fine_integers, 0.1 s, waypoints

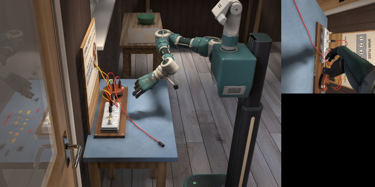R 480 -53 120, 46 -44 -78, 70 71 1, 28, tips 15 25 125, 23 68 125, 6 68 125, -10 41 66, -22 39 59. Base. Camera 488 1500 1001, -1 -87 -49, -100 1 0
47963,-5277,12017,9466,22995,-3228,2773,1480,2543,12451,2349,6844,12533,590,6788,12488,-983,4061,6557,-2163,3885,5895,0,0,0

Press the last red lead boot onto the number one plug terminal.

46406,-1810,11319,10225,23665,-2728,2770,1500,2500,12433,2396,6886,12558,592,6791,12485,-987,4063,6541,-2122,3900,5846,4,18,8
